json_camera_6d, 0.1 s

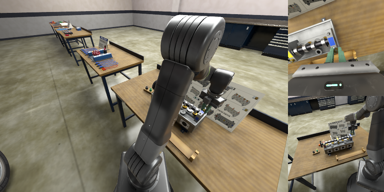R 371 85 630, 1 76 65, 45 58 -68, 13. Base. Camera 703, 0 -75 -66
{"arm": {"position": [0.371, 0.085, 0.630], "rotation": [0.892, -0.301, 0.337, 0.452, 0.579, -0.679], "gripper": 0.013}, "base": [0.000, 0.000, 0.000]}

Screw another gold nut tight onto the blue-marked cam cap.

{"arm": {"position": [0.360, 0.092, 0.642], "rotation": [0.860, -0.336, 0.384, 0.510, 0.567, -0.647], "gripper": 0.000}, "base": [0.000, 0.000, 0.000]}
